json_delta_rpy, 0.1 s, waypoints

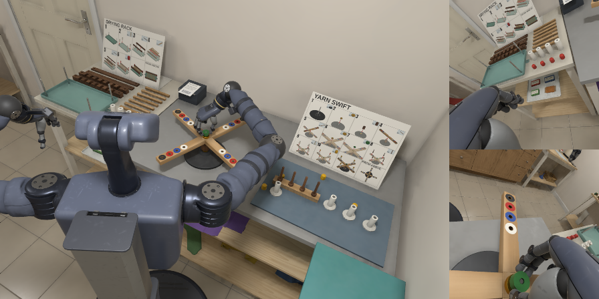R 566 -183 137, 0 0 -100, -22 98 0, 23, tips 16 26 125, 24 65 125, 6 64 126, -10 41 66, -22 39 59. L 379 372 242, 0 0 -100, -100 0 0, 96, tips 15 12 123, 21 -106 124, 4 -106 125, -13 -107 122, -28 -104 102. Base. Camera -444 -218 1009, 72 -4 -69, 1 -100 7

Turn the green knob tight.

{"right": {"position": {"x": 0.6, "y": -0.4, "z": -0.1}, "rotation": {"roll": -0.1, "pitch": -0.1, "yaw": -1.0}, "grip": 0.06, "thumb": {"thumb_x": 1.3, "thumb_y": 28.9, "thumb_z": -10.1}, "index": {"index_x": -1.7, "index_y": -13.1, "index_z": -4.1}, "middle": {"middle_x": -0.7, "middle_y": -13.2, "middle_z": -6.2}, "ring": {"ring_x": 0.0, "ring_y": 0.0, "ring_z": -4.8}, "little": {"little_x": 1.1, "little_y": 0.0, "little_z": -4.3}}, "left": {"position": {"x": 0.4, "y": -0.4, "z": 0.2}}, "base": {"forward": 0.1, "left": 0.1, "turn_left": 0.0}}
